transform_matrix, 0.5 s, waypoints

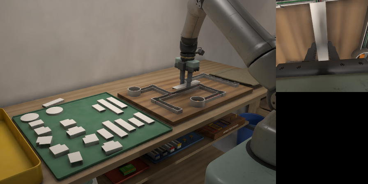R 589 -257 66, 0 0 -100, -100 0 0, 29. Camera -166 642 477, 72 -58 -37, -63 -78 1
matrix: 0.001 -1.000 -0.001 0.589 -1.000 -0.001 0.002 -0.257 -0.002 0.001 -1.000 0.066; gripper: 0.029

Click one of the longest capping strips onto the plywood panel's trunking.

matrix: -0.007 -1.000 -0.001 0.588 -1.000 0.007 0.002 -0.256 -0.002 0.001 -1.000 0.049; gripper: 0.021
